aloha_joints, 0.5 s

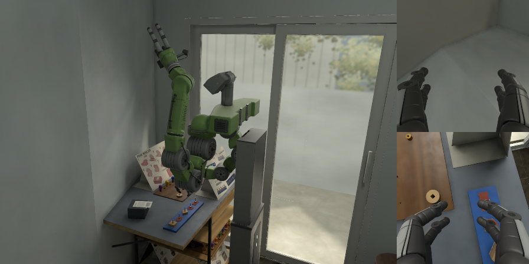R joints -7 -27 53 71 24 -129 -119, 395 -253 95, -7 -39 -92, -98 20 -1, 55, tips 18 -36 147, 18 35 147, -18 36 147, -18 -35 147. L joints 85 44 87 66 -99 51 -135, 262 287 1100, 66 -31 68, 26 -76 -60, 126, tips 18 74 147, 18 -74 147, -18 -74 147, -18 74 147. Torso joints 826. Base. Camera -486 1486 1099, 40 -87 -28, -91 -42 2
[1.486, 0.769, 1.511, 1.156, -1.736, 0.884, -2.355, 1.00, 0.018, 0.074, 0.147, 0.018, -0.074, 0.147, -0.018, -0.074, 0.147, -0.018, 0.074, 0.147, -0.121, -0.478, 0.925, 1.241, 0.421, -2.260, -2.069, 0.44, 0.018, -0.036, 0.147, 0.018, 0.035, 0.147, -0.018, 0.036, 0.147, -0.018, -0.035, 0.147, 0.826, 0.000, 0.000, 0.000]

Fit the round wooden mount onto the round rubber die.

[1.482, 0.769, 1.512, 1.156, -1.741, 0.886, -2.355, 1.00, 0.018, 0.074, 0.147, 0.018, -0.074, 0.147, -0.018, -0.074, 0.147, -0.018, 0.074, 0.147, -0.003, -0.309, 0.817, 1.155, 0.335, -2.124, -2.297, 0.44, 0.018, -0.035, 0.147, 0.018, 0.036, 0.147, -0.018, 0.036, 0.147, -0.018, -0.036, 0.147, 0.826, 0.000, 0.000, 0.000]
